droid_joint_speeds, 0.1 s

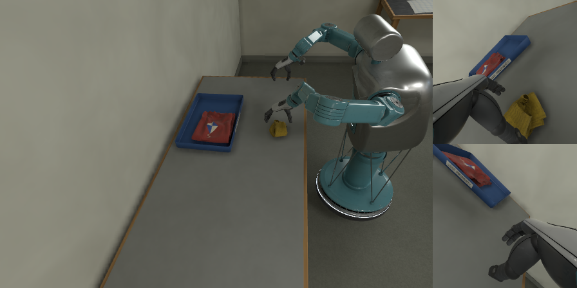R joints 106 59 -82 125 61 -81 67, 540 -225 97, 0 1 -100, 100 1 0, 61, tips 15 9 124, 21 85 125, 4 84 125. L joints 134 35 -119 124 64 -65 94, 528 125 72, -1 0 -100, -100 3 1, 96, tips 15 12 123, 21 -104 125, 4 -106 125. Torso joints 160. Base. Camera 509 1142 962, 25 -65 -72, -97 -23 -12

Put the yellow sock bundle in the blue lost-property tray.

[-0.03, 0.00, -0.02, -0.01, -0.02, 0.02, 0.00, 0.37, 0.000, 0.000, 0.000, 0.000, 0.000, 0.000, 0.000, 0.000, 0.000, -0.09, -0.10, -0.15, 0.02, -0.25, -0.03, 0.35, 0.00, 0.000, 0.000, 0.000, 0.000, 0.000, 0.000, 0.000, 0.000, 0.000, 0.009, 0.000, 0.000, 0.00]
